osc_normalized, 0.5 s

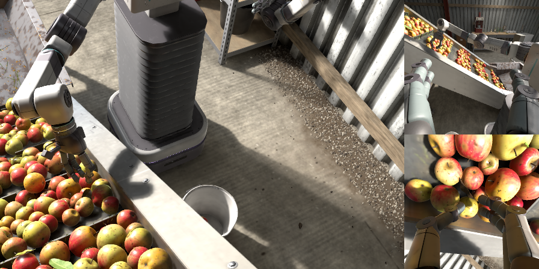R 741 -603 1196, 49 4 -87, -77 -44 -46, 22, tips 0 -20 145, 12 19 147, -12 19 147. L 425 79 1367, -8 -99 -13, -100 9 -4, 126, tips 0 75 145, 12 -74 147, -12 -74 147. Camera 1400 -728 2358, -46 34 -82, 47 87 10

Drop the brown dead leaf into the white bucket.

[0.088, 0.000, -0.150, -0.016, 0.002, -0.001, 0.66, 0.000, 0.000, 0.000, 0.000, 0.000, 0.000, 0.000, 0.000, 0.000, 0.000, 0.000, 0.000, 0.000, 0.000, 0.000, -1.00, 0.000, 0.000, 0.000, 0.000, 0.000, 0.000, 0.000, 0.000, 0.000]
